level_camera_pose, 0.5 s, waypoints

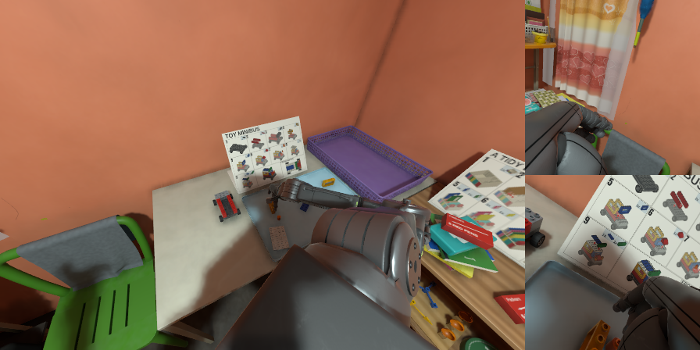R 43 612 484, -13 99 3, -26 -6 96, 55, tips 13 -8 104, 13 83 106, 5 36 62, -8 34 55, -18 33 50. L -509 228 -102, 20 60 78, 97 1 -25, 81, tips 13 10 103, 18 -89 104, 3 -89 105, -11 -90 102, -24 -88 86. Base. Head -50 44. Camera 1427, 0 69 72, 100 0 0
R511653371487599503474494596055t500500500i500500500m500500500r500500500l500500500 L373557224520560578597501475081t500500500i500500500m500500500r500500500l500500500 B500500500 E500500

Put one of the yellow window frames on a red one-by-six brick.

R511657371487599502475494597044t500508501i500498500 L373557224520559578597501475081
